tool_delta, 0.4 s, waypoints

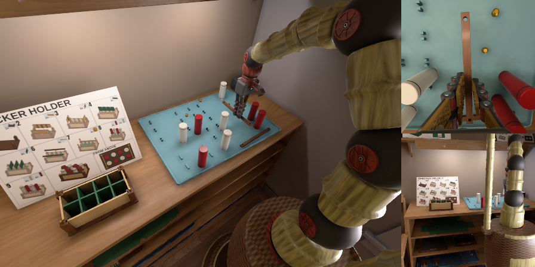R 229 576 714, 0 100 1, 82 0 57, 13. Base. Camera 1458, 5 72 69, 100 -7 0

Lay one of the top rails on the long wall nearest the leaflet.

R500442434501500481487
